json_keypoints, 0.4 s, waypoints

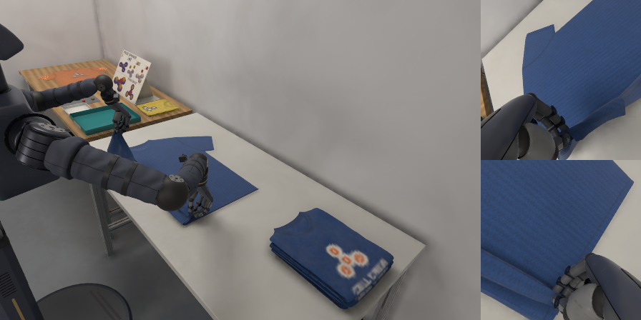R 476 -288 35, -57 7 -82, 81 -10 -57, 0, tips 16 44 122, 21 57 125, 4 57 123, -12 54 122, -28 55 109. L 492 219 189, -38 5 -92, -92 12 38, 0, tips 16 -45 122, 21 -59 125, 4 -56 124, -13 -52 122, -28 -55 109. Base. Camera -150 -1050 876, 65 55 -52, 67 -75 5
{"right": {"points": [544.1, -296.7, 133.7, 467.8, -286.7, 41.2, 484.0, -288.8, 29.7], "thumb": [15.8, 43.9, 121.9], "index": [20.9, 57.4, 124.9], "middle": [3.8, 56.9, 123.5], "ring": [-12.5, 53.8, 121.7], "little": [-27.9, 55.4, 109.1]}, "left": {"points": [537.5, 213.7, 300.1, 482.7, 220.3, 193.1, 501.0, 217.9, 185.4], "thumb": [16.3, -45.4, 122.1], "index": [20.7, -59.2, 125.3], "middle": [4.1, -55.9, 124.3], "ring": [-12.6, -52.1, 121.6], "little": [-27.9, -55.1, 109.2]}, "base": [0.0, 0.0, 0.000]}

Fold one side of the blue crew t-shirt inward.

{"right": {"points": [543.4, -297.0, 135.0, 467.9, -287.0, 41.7, 484.2, -289.1, 30.4], "thumb": [19.5, 68.4, 108.4], "index": [19.5, 41.1, 117.7], "middle": [4.6, 51.5, 121.1], "ring": [-12.5, 53.7, 121.8], "little": [-27.8, 56.3, 109.1]}, "left": {"points": [580.2, 211.3, 270.0, 525.1, 218.0, 163.1, 543.4, 215.5, 155.4], "thumb": [18.8, -70.9, 108.0], "index": [19.6, -42.9, 118.2], "middle": [4.1, -49.4, 121.3], "ring": [-12.6, -52.1, 121.7], "little": [-27.8, -56.4, 109.3]}}
